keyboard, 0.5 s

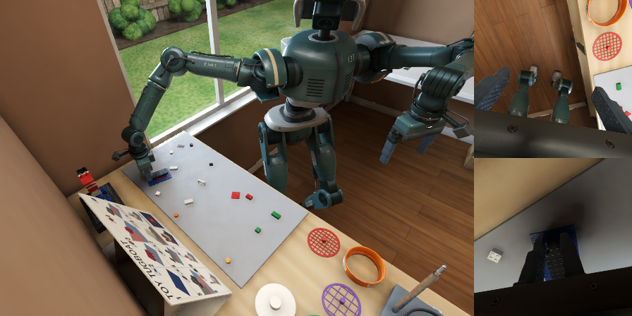R -395 761 722, -1 100 0, -48 0 88, 21. L 433 486 518, 0 100 0, -96 0 -28, 110. Base. Camera 797, -3 68 73, 100 4 0

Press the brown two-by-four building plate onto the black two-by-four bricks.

R> d9 r20 w19 q5 l1
